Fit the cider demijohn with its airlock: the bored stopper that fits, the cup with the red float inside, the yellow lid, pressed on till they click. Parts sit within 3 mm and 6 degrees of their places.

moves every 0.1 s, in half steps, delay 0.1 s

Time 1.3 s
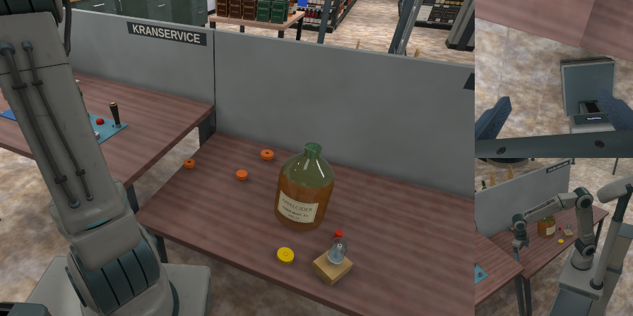C537 R394593401500600501600500495110e441510330

hold
R506504506
R513510515500500500460
R529520531500498500460
R543532549502496499467
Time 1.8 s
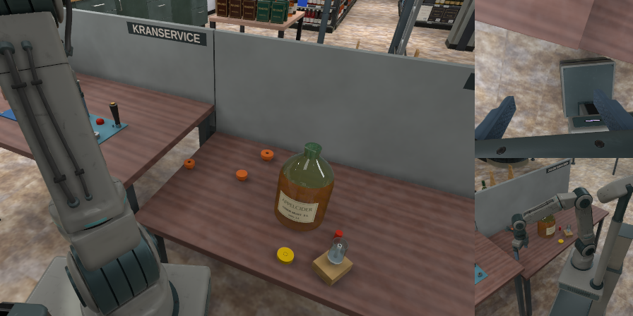C537 R395594402500600501600500495099e441510331

R556542564504490501500
R563546570507484502500
R563548572509478501500
R563550572511472501500
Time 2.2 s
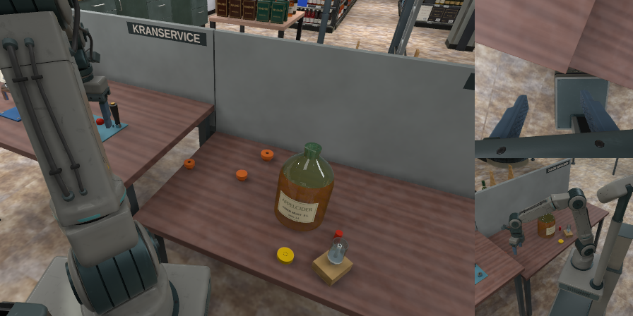C537 R406602415499600503600501502066e439512338

R563550572513470500500
R563550570513470502500
R561552571514470504500
R559554571514470504500
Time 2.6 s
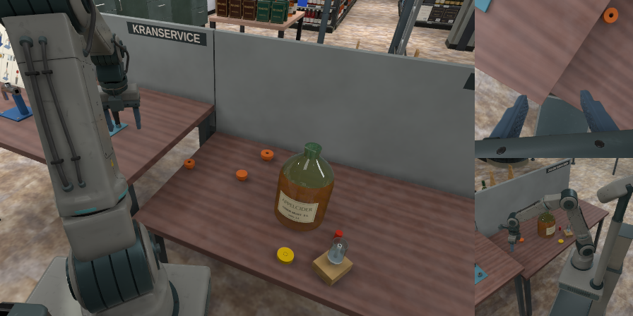C537 R421614432496599512596500526066e440515348

R556556570512470505500
R556556568512470505500
R556558568513470506500
R554560564513470506500
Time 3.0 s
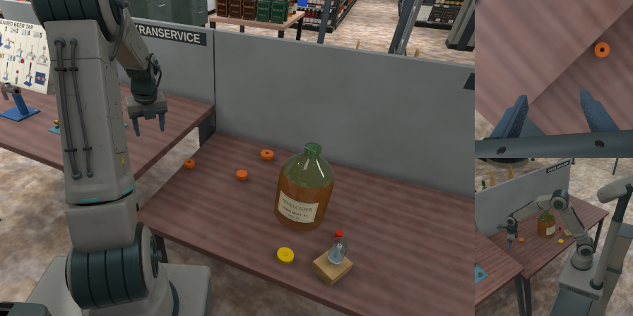C537 R433627448490598519588500547066e444521361

R554564562511470507500
R551566561511468509500
R551568559511468509500
R548572556511470509500
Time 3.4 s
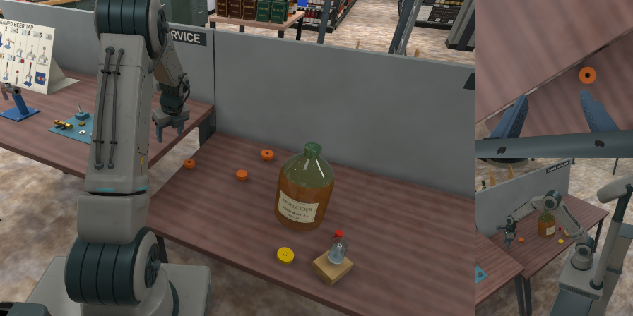C537 R445641461479595523575501566066e456530376

R542578552509472508500
R539582548507476508500
R531586538506480506500
R524586528506486504500
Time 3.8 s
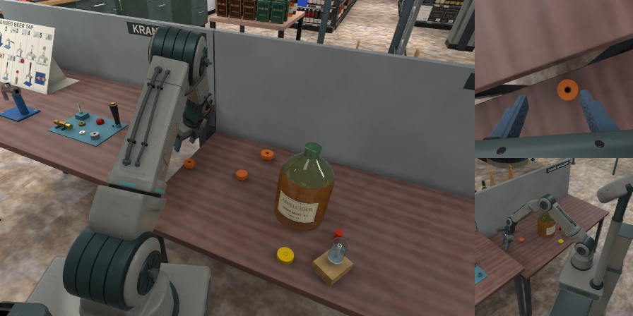C537 R453656471470593523562501579066e471546389

R514572517503492503500
R507550508
R501526502
hold
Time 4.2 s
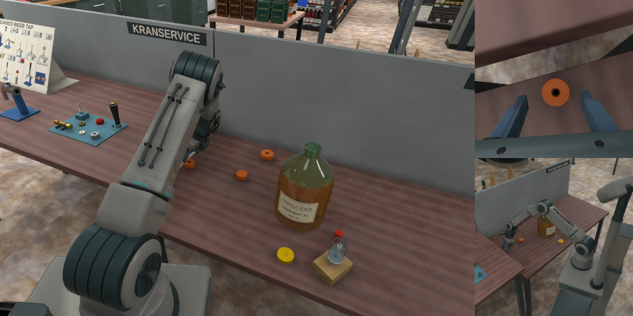C537 R456672475466591522556500583066e478560396

hold
R500502500
R499508503
R497518505
R494530506
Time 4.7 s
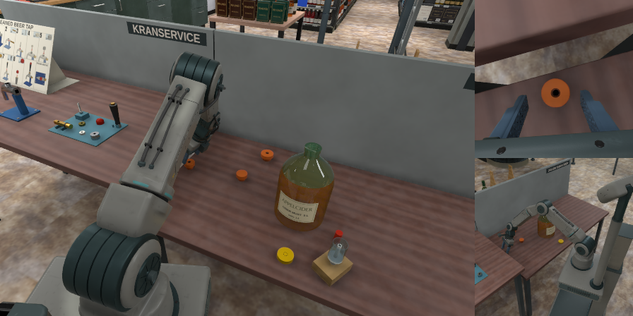C537 R456673476466591523556500583066e478561396

R492536507
R490530507
R492522507e489516510
R497512503
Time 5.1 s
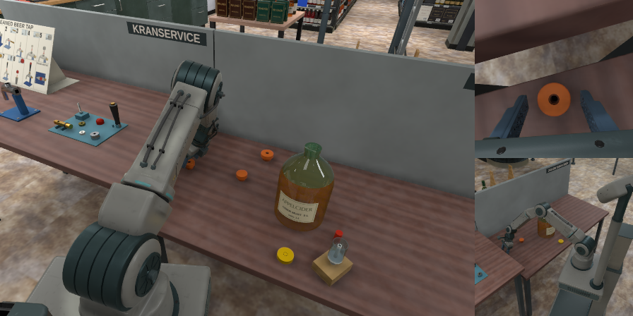C537 R455680477466591523556500583066e477567399

hold
hold
R500498500500500500460
R500500500500500500460
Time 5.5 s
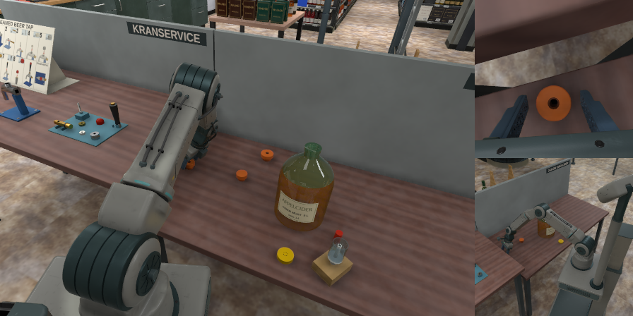C537 R454681478466591523556500583066e476568400

R500500500500500500460
R500500500500500500490
R500500500500500500490
R500500500500500500490
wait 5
R501486497
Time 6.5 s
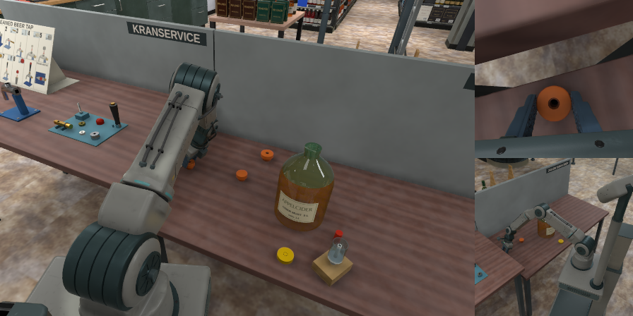C537 R454681478466591523556500583042e476568400

R507470496500502500500
R520446489500504500500
R535430478500506500500
R551420469500512500500
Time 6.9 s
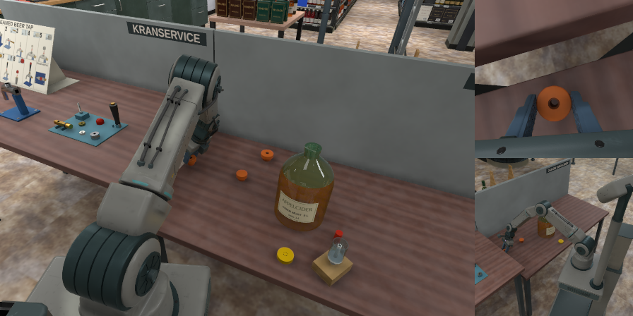C537 R457673476467591524558500582042e477562397

R560422464500518500500
R567428461500524500500
R571432460498528501500
R572434458498530501500
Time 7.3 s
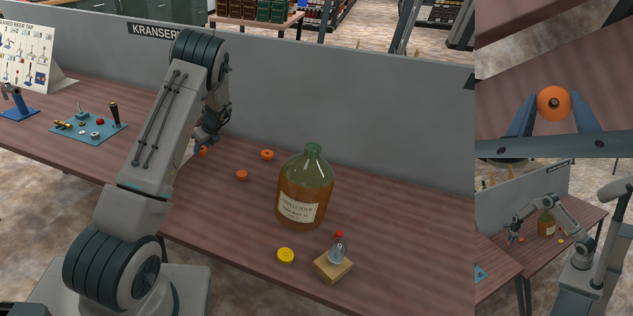C537 R469658469470591528568499574042e481547387

R574436457500530500500
R576438456500530500500
R578440456498532501500
R578442456498530501500
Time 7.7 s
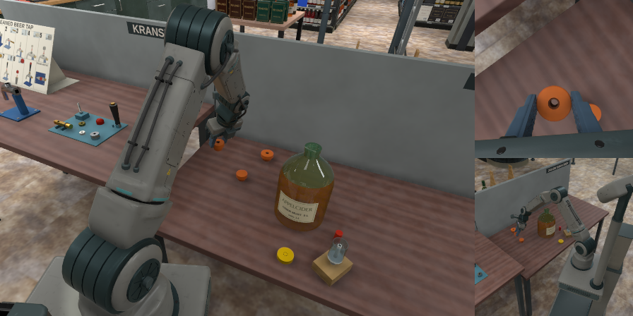C537 R487643459478591535584500554042e483535374

R578442454499530498500
R579442453499530498500
R579444453500530500500
R580446455500530500500e487474460
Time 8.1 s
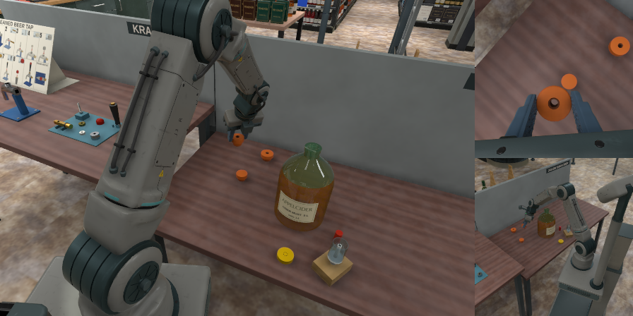C537 R504630449487591538594500534042e483526363

R581448453498530501500
R579448453498530501500
R583448452500532500500
R585450451500530500500
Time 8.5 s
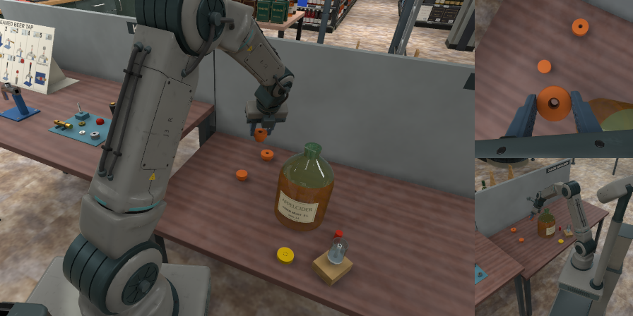C537 R522619439495591540599500511042e481521354

R585452450499530498500
R586456449499526498500
R585460450500522500500
R583468450500516500500
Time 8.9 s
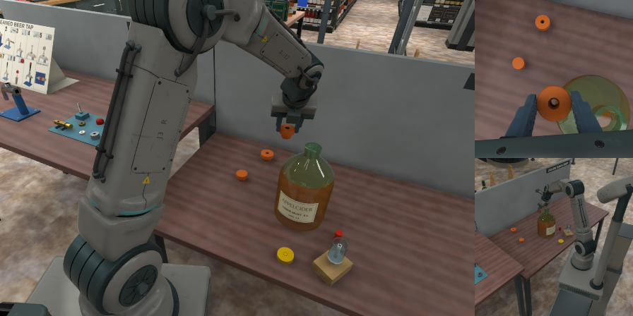C537 R538610429503591540600500493042e481518348

R576476455500510500500
R556486465
R537494478
R516498491
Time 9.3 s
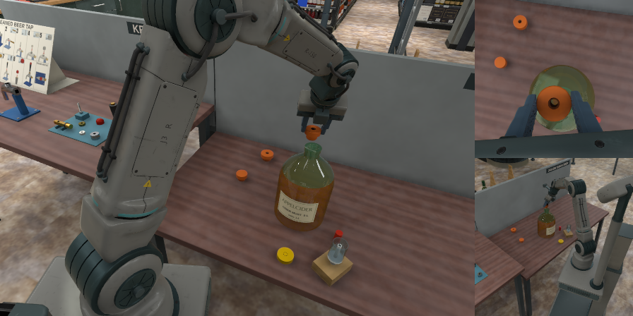C537 R554604419506591540599500484042e485519346

R506500498
hold
hold
R500512500
R500526500
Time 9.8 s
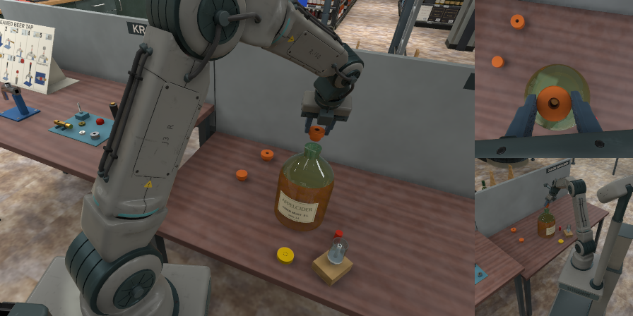C537 R556604419506591540599500484042e486519346

R502532499
R500532500500502500500
R500530500
R500530500
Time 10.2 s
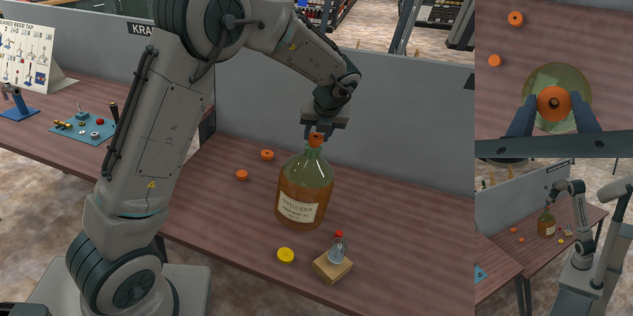C537 R556610419507591540599500484042e488520347

R500528500
R500526500499500503500
R500526500
R501532502497500503500
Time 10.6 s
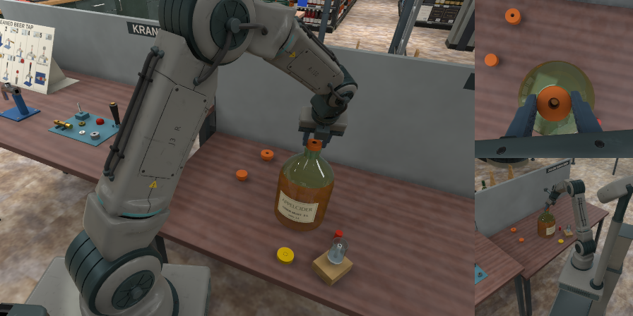C537 R556614419507591541599500484042e490521348

R501534502
hold
hold
R501520502
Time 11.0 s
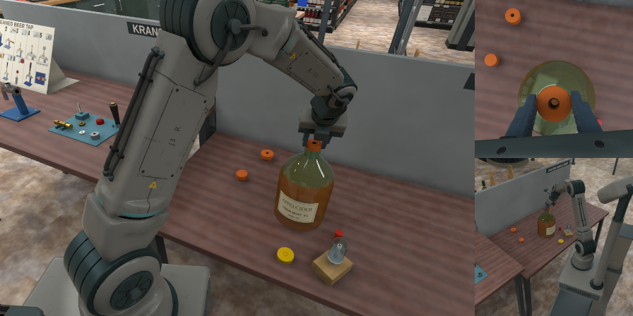C537 R556615419507591541599500483042e490522348

R500512500498500501500
R500506500
R500502500500500500500
R500498500
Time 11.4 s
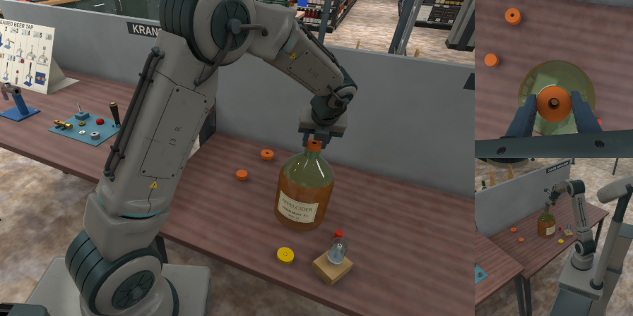C537 R556615419507591541599500483042e490521348

hold
R500496500
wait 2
R500496500500500500515
hold
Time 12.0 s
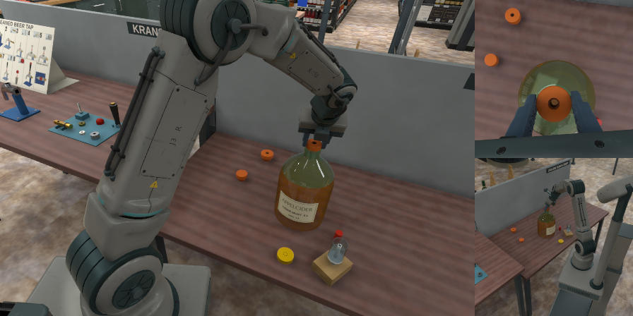C537 R556615419507591540599500483042e489521348

hold
hold
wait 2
R499488498
R503474495500500500506
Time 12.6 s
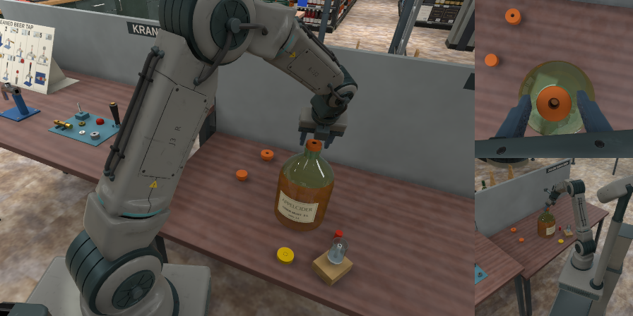C537 R556615419507591541599500483057e489521348

R506470479
R511482463498504501500
R519504441494514502500
R523524427490522503500
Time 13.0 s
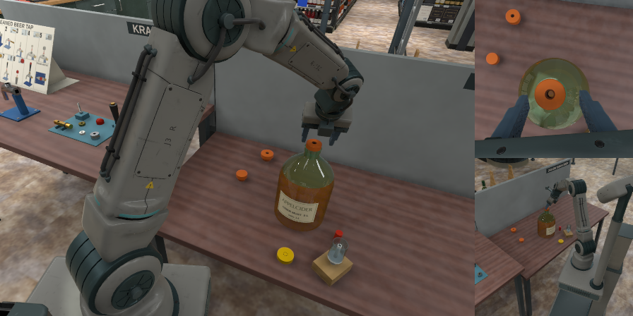C537 R557610414507591540598500482063e488519345

R520534426489528504500
R520534433487534504500
R516532440485534505500
R517534442485534507500
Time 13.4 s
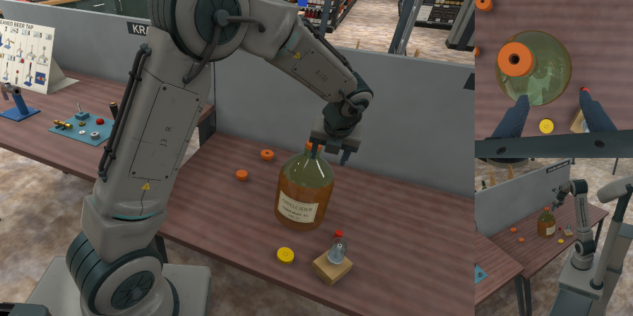C537 R562616399512594531593500463063e487519343

R516534440485534507500
R516536440486534509500
R513538443488534508500
R514542445489534510500
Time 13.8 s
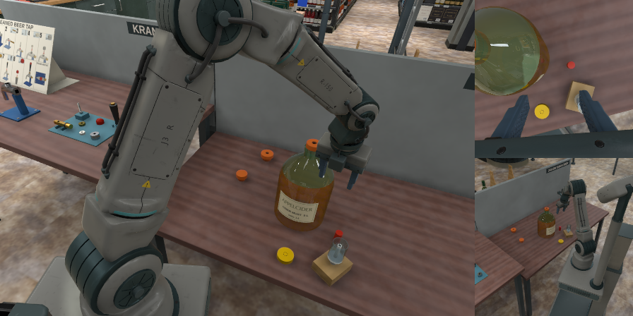C537 R565622388513597519582500443063e489520346

R513542448489534510500
R513546450489534512500
R510550453491534511500
R509554457491534511500
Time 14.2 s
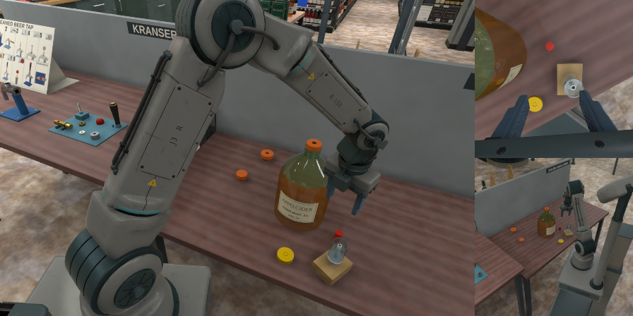C537 R569632375508599507562500422063e494524351

R507562462493530511500
R505570471495524510500
R505560482497516505500
R501540491499506503500
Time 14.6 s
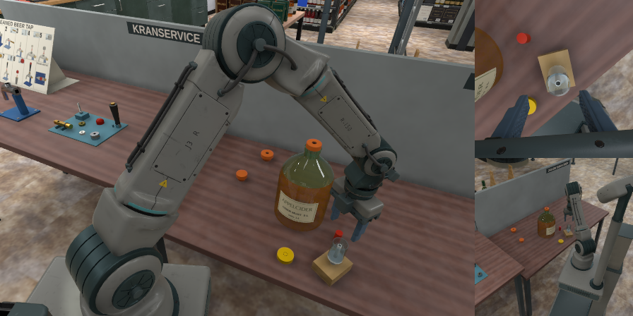C537 R570646367501600501543500410063e502532355

R499518498
R500506500500500500500
hold
hold
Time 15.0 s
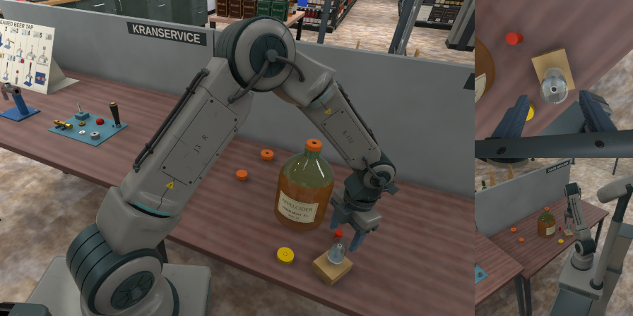C537 R571651366500600500541500409063e505535357

R500510500
R500524500
R500538500
R500544500
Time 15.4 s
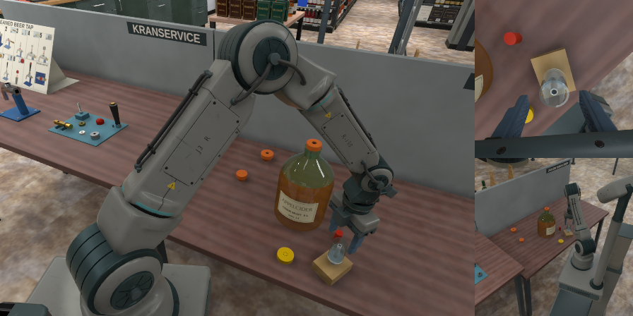C537 R571655366500600500541500409063e506536357

R500542500
R500530500
R499516498
hold
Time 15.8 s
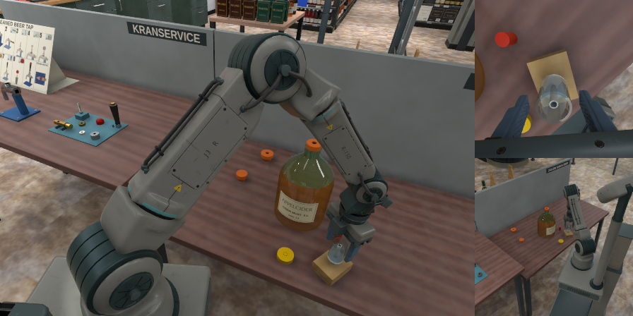C537 R571663366500600500541500409063e510540359

hold
R498500501500500500460
R498500501500500500460
R500500500500500500460
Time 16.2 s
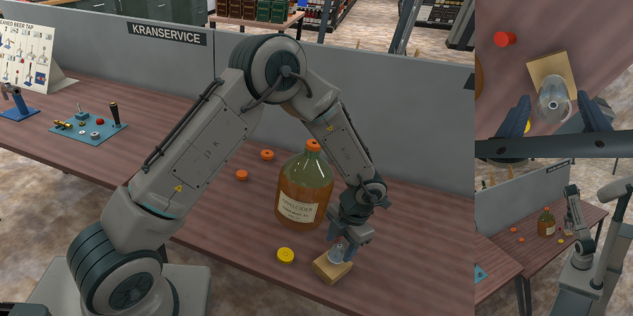C537 R570663366500600500541500409043e510540359

R500500500500500500490
R500500500500500500490
R500500500500500500490
R500500500500500500490
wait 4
R500484500e489494506
R501466502
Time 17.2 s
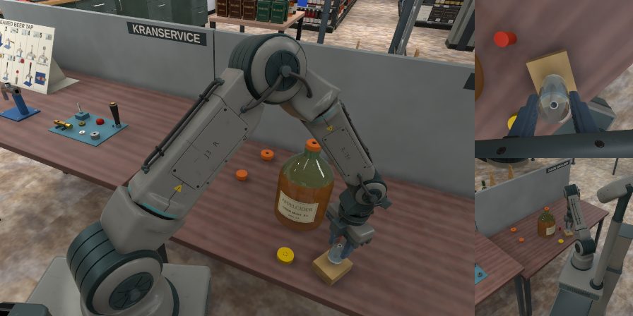C537 R570663366500600500541500409038e510540359

R499446504
R498430507
R494414521500496500500
R489404537500490500500
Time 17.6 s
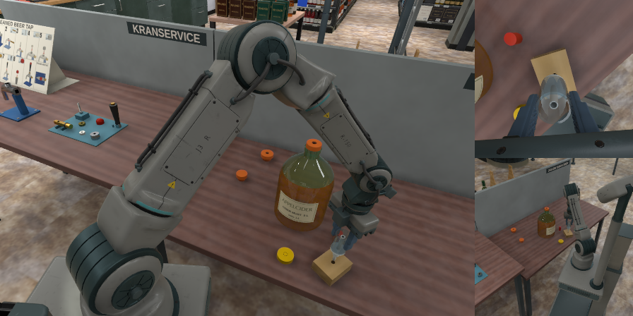C537 R570652366500600500541500409038e505535358

R488400546498486501500
R486402549498486501500
R487404550500484500500
R486404553500484500500
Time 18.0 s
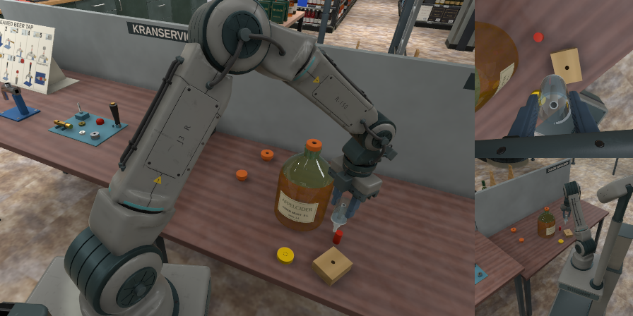C537 R568631376500600500549499413038e494527356

R484406556501484502500
R485408557501484502500
R484410560500482500500
R481412565500482500500
